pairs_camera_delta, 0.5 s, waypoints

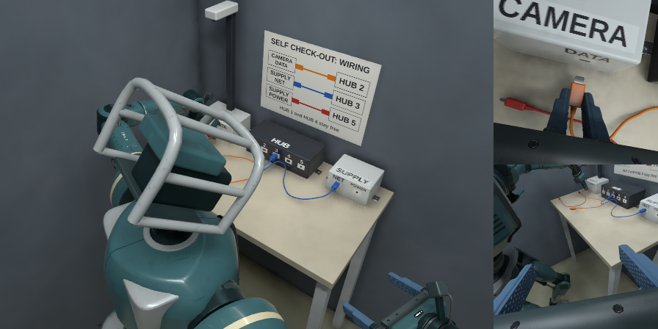R 242 249 779, -49 -22 84, 84 -36 40, 110. L -132 -113 1538, 24 48 84, 81 39 -45, 17. Base. Camera 1808, 3 -77 -64

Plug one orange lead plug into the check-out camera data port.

L: position x=+12 y=-11 z=+8 rotation rx=+0.0 ry=+0.3 rz=+0.3 grip=-17
